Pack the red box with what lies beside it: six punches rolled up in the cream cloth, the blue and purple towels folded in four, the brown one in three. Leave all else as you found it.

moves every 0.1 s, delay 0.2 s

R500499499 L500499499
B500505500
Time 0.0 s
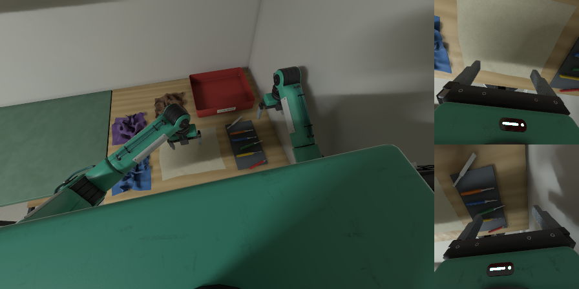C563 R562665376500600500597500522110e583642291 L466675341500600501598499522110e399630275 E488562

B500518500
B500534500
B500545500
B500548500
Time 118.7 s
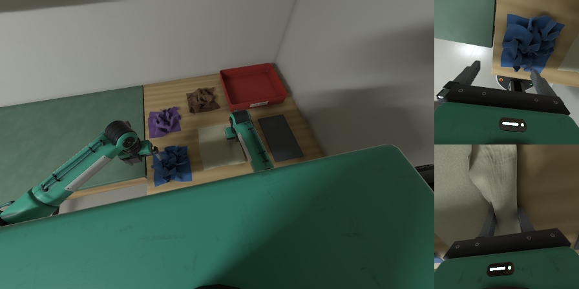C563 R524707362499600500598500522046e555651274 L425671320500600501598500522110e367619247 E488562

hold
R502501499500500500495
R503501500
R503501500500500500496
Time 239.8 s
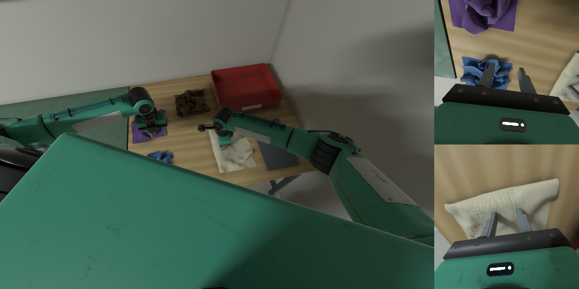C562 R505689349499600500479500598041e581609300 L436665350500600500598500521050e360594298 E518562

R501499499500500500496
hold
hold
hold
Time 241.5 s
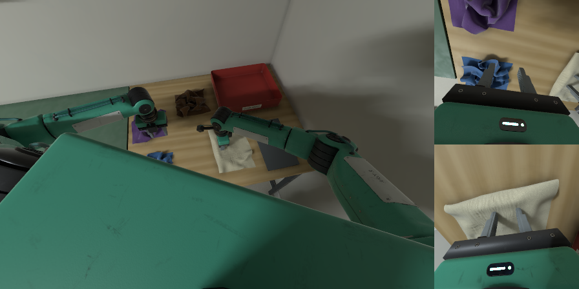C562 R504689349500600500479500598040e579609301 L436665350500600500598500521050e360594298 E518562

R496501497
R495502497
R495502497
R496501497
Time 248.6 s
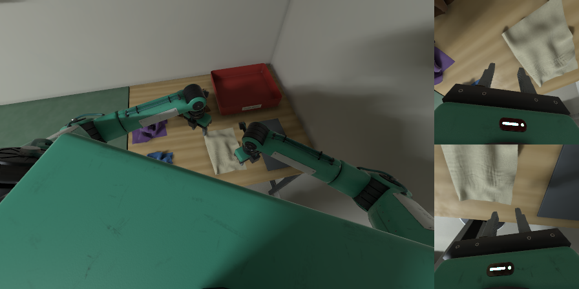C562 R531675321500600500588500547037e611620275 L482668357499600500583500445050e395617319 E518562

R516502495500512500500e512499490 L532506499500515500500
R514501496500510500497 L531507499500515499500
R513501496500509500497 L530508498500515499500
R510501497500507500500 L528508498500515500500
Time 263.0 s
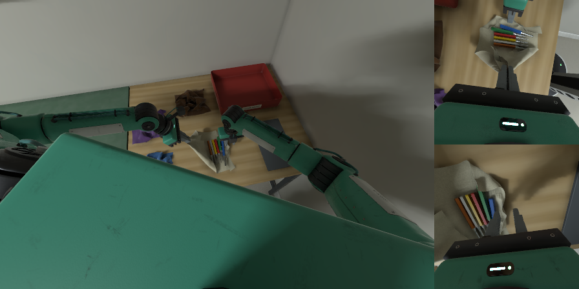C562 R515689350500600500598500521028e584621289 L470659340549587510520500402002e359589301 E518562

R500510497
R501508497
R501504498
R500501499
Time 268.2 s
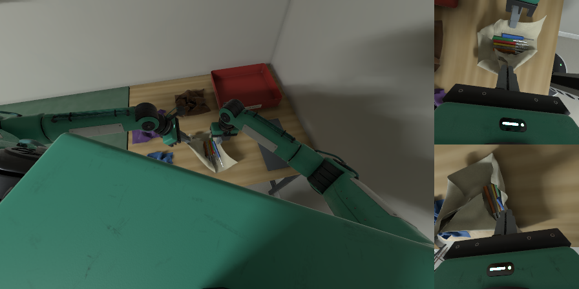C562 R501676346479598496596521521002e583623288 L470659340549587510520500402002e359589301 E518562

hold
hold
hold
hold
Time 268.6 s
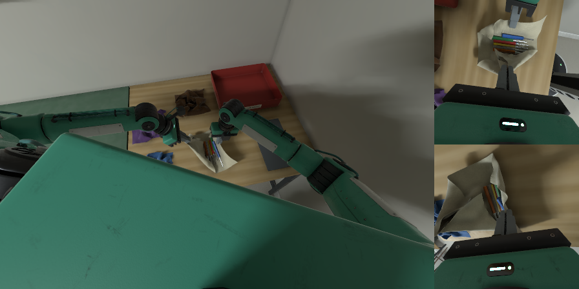C562 R501676346480598496596521521002e583623288 L470659340549587510520500402002e359589301 E518562

R499498498500500501500
R497499498500500502500
R495500498500500503500
R494500498499500503500
R493500497499500504500
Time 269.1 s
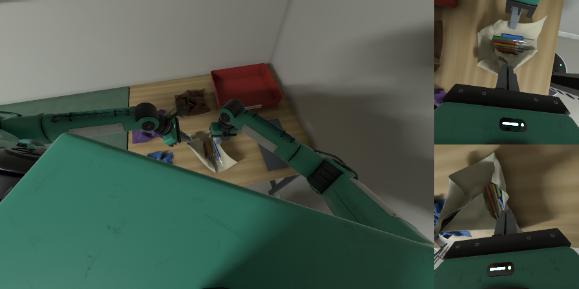C562 R500676346478597496595522521002e583623288 L470659340549587510520500402002e359589301 E518562

R493501497499500504500
R493502497500500504500
R492501497500500505500
R492502497499500505500
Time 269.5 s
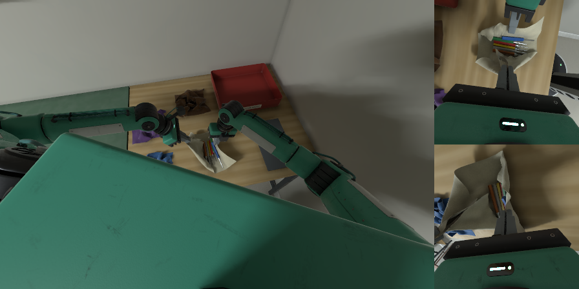C562 R497677345473596494594528520002e582624287 L470659340549587510520500402002e359589301 E518562

R493502497499500504500
R494502498499500504500
R494502498500500504500
R495502497500500503500
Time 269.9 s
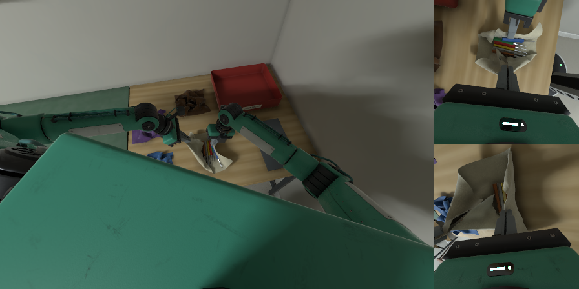C562 R494678345467594493592534520002e580626285 L470659340549587510520500402002e359589301 E518562

R497501497500500502500
R499500498
R500500499500500501500
R500499499
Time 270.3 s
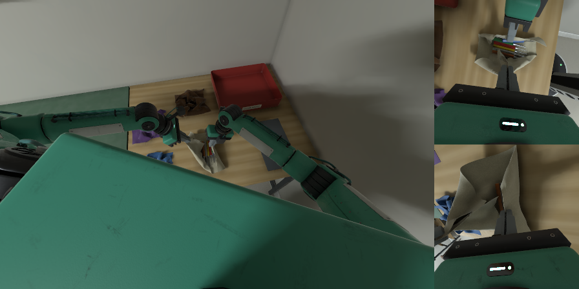C562 R492680344464593493591537520002e580627284 L470659340549587510520500402002e359589301 E518562

hold
hold
hold
hold
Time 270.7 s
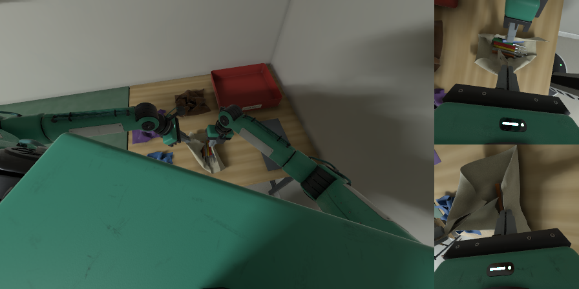C562 R492680344463593493591537520002e580627284 L470659340549587510520500402002e359589301 E518562

hold
hold
hold
R502499499500500501500 L499500498
R504499500 L498501498
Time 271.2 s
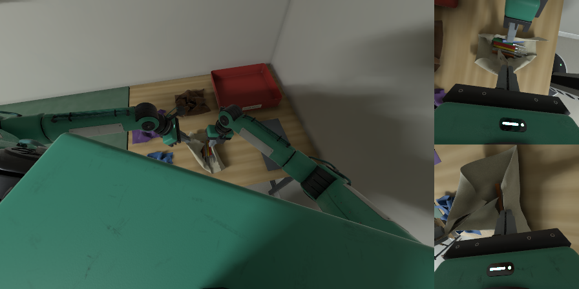C562 R492680344463593493591537520002e580627284 L470659340549587510520500402002e359589301 E518562

R506499500500500502500 L497502498
R507499500 L497503498
R508500500500500502500 L497504498
R508500500 L496504498
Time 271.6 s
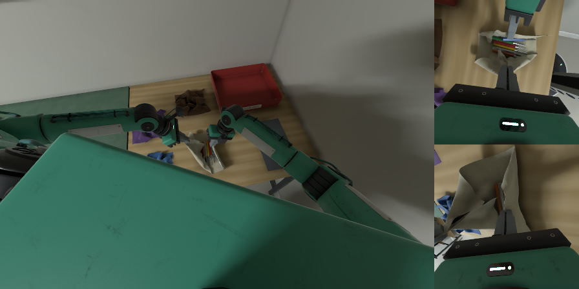C562 R493680345462592492590539520002e581628284 L469660340549587510520500402002e359588301 E518562

R509501501499500502500 L496504498
R509501501499500502500 L496504498
R510501501500500502500 L496505498
R510501501500500502500 L496506497
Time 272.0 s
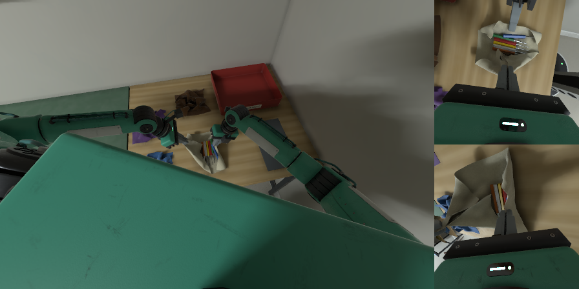C562 R497681345460591492589541519002e583628283 L467663340549587510520500402002e358588300 E518562

R510502501500500503500 L496506497
R511502501499500503500 L496506498
R512502501499500502500 L496507498
R511503500500500502500 L496507498
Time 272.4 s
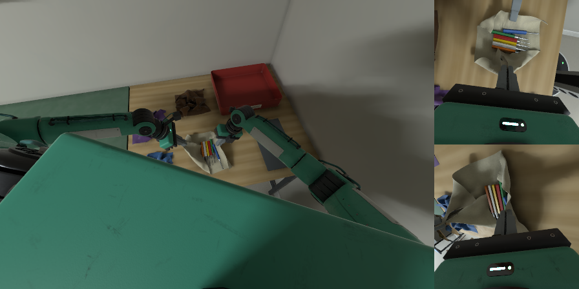C562 R501682346457590491588544519002e586628281 L465665339549587510520500402002e358587299 E518562

R511503501500500503500 L496508498
R512503501499500503500 L496508498
R512503501499500503500 L497508498
R512503501500500503500 L497509498
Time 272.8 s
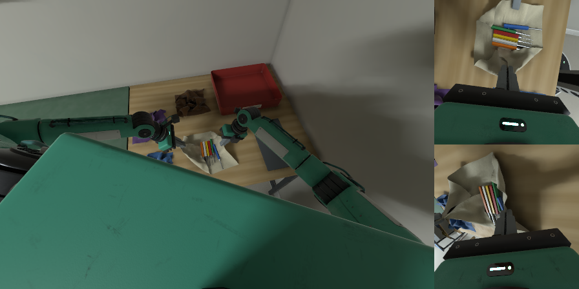C562 R506683347454588490586547519002e588629279 L463669339549587510520500402002e357587298 E518562

R513503502500500503500 L497509498
R513503502 L498509498
R513503502500500502500 L499509498
R512503501500500503500 L499510498
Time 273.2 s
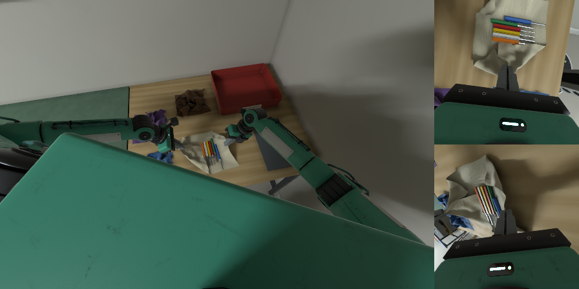C562 R510685348450586490584551518002e591629278 L462673339549587510520500402002e357588298 E518562

R513503501499500503500 L499509498
R513503501499500503500 L500509499
R513502502500500503500 L500509499
R512503501500500503500 L500509499
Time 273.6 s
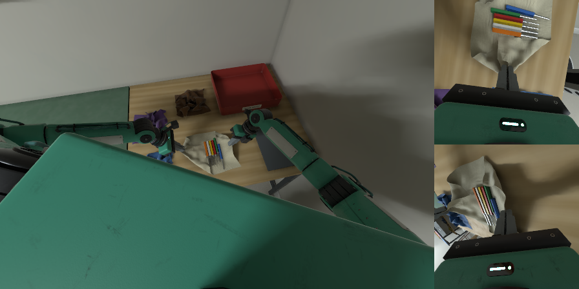C562 R515687349447584489582554518002e593629277 L461678338549587510520500402002e358590297 E518562

R512503501 L500509498
R512502501499500502500 L500509498e503504502
R512501502499501503500 L500508499e503504502
R512501502 L500508499e503504502
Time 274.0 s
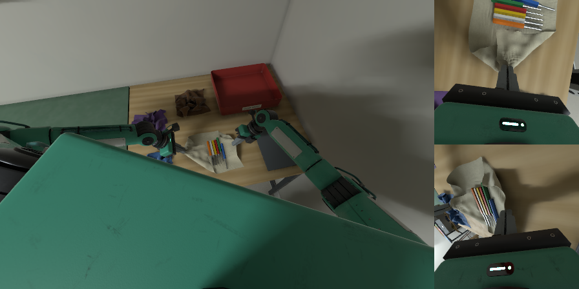C562 R520689350444582488580557518002e594629275 L461682338549587510520500402002e359593297 E518562

R513501501500500502500 L499508499
R513500501500500502500 L499507499
R513500502 L499506498
R513500502500501501500 L498506498
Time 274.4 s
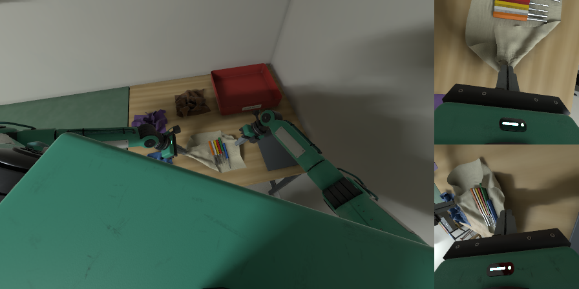C562 R524690351440579487577561517002e595629275 L462686339550586510520500402002e360595297 E518562

R514500502500500501500 L497506498
R514500502500500501500 L496506498500500502500
R513498503 L496506498
R513498503500501500500 L495505498
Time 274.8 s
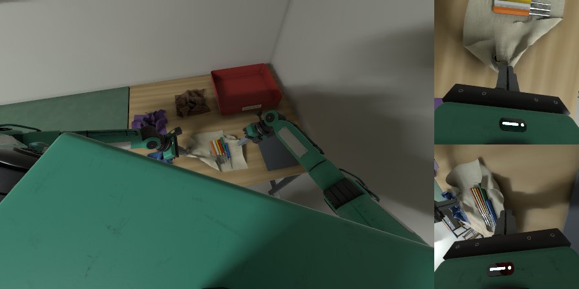C562 R527691351438577486575563517002e595629274 L463689339550586510520500402002e361597297 E518562

R514498503 L495504498
R513498502501501500500 L494504498
R511498502
hold
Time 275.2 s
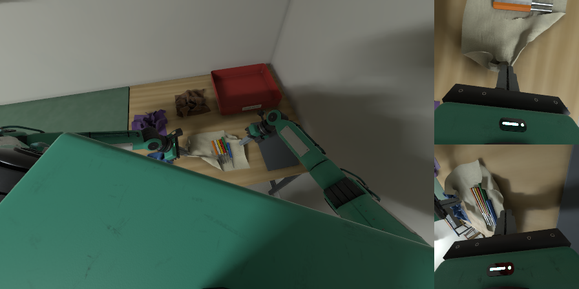C562 R529691352436576486574565517002e596629275 L464691339551585511520500402002e362599297 E518562

L493501497
hold
hold
hold
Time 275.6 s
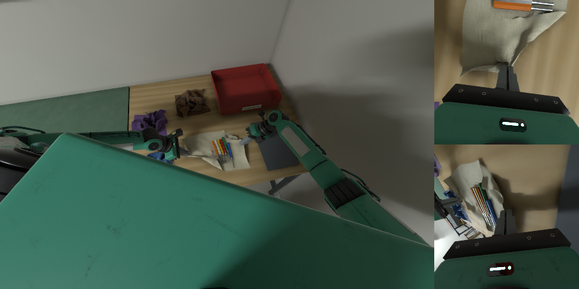C562 R529691352436575486573566517002e596629274 L464691339551585511521500402002e363599297 E518562

hold
hold
L496501498
L499501499
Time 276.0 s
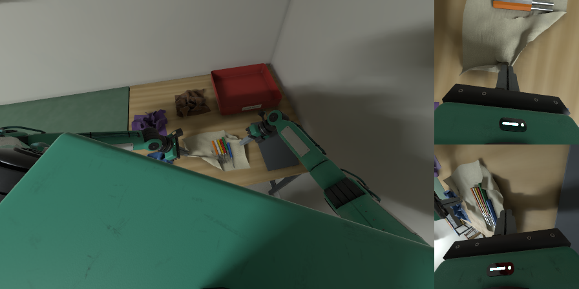C562 R529691352436575486573566517002e596629274 L464691339551585511521500402002e363599297 E518562

L501501499
L502501499499500503510
L501500499
hold
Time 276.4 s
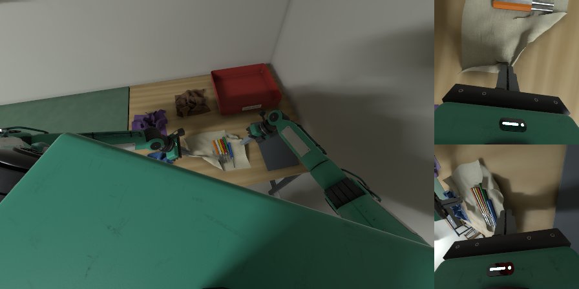C562 R530691352436576486574565517002e596629275 L466692339550586511521500402003e364601298 E518562

hold
L500499499501500500512
hold
L501498499
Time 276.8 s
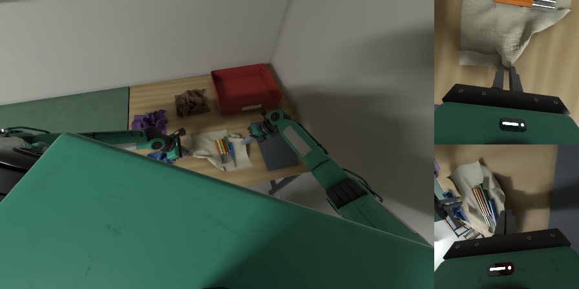C562 R531691353437576487575564517002e597629274 L466692339549587510521500402022e364601298 E518562

L500495499
L500492498
L500489497
L502487497
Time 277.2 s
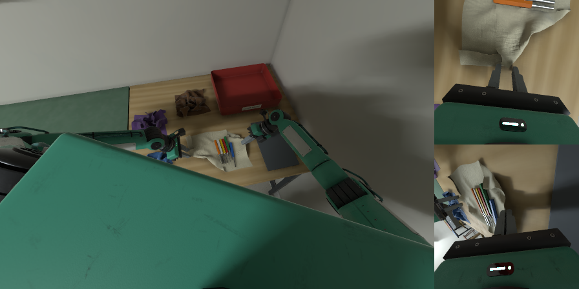C562 R531691353437576487575564517002e597629274 L465691339549587511521500402024e364601298 E518562

L504486496
L506486495499499501500
L508486494498495501500
L511487493497491502500
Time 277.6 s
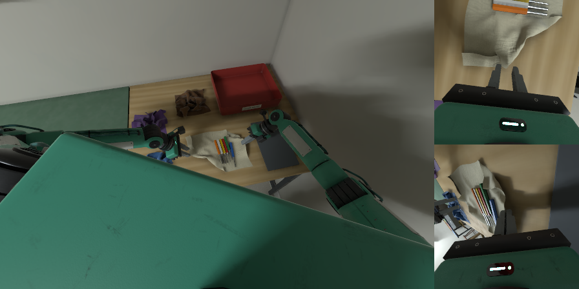C562 R531691353437576487575564517002e597629274 L466686338549587511521500402024e362598298 E518562

L514488492497488502500
L517489491496486503500
L518491491495485503500
L519492491495484503500
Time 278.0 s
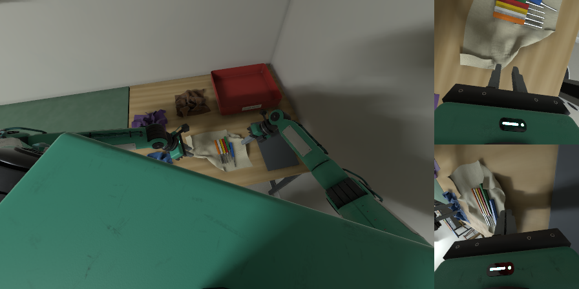C562 R531691353437576487575564517002e597629274 L471681336545589513534497406024e363601297 E518562

L520493490495483504500
L521494490495483504500
L522495490495483504500
L522496490495483504494
